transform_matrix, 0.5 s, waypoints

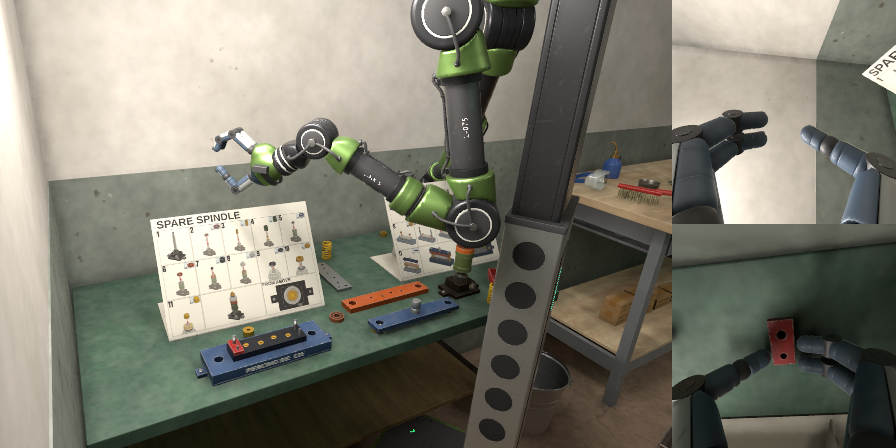R 371 -557 785, 0 0 -100, -50 -86 0, 26, tips 0 -22 129, 12 21 131, -12 21 130. L 511 355 1235, 96 29 4, 4 1 -100, 32, tips 0 25 129, 12 -24 131, -12 -24 131. Base. Camera -212 1093 1489, 46 -81 -37, -86 -51 4
right matrix: 0.864 -0.504 -0.001 0.371 -0.504 -0.864 0.000 -0.557 -0.001 0.001 -1.000 0.785; gripper: 0.026; thumb: 0.000 -0.022 0.129; index: 0.012 0.021 0.131; middle: -0.012 0.021 0.130
left matrix: 0.292 0.038 0.956 0.511 -0.957 0.012 0.291 0.355 0.000 -0.999 0.040 1.235; gripper: 0.032; thumb: 0.000 0.025 0.129; index: 0.012 -0.024 0.131; middle: -0.012 -0.024 0.131
base: 0.000 0.000 0.000

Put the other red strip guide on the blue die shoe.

right matrix: 0.864 -0.504 0.000 0.371 -0.504 -0.864 -0.005 -0.557 0.002 0.005 -1.000 0.785; gripper: 0.000; thumb: 0.000 -0.014 0.128; index: 0.012 0.014 0.129; middle: -0.012 0.014 0.129
left matrix: 0.292 0.038 0.956 0.511 -0.956 0.013 0.292 0.355 -0.001 -0.999 0.041 1.235; gripper: 0.031; index: 0.012 -0.024 0.130
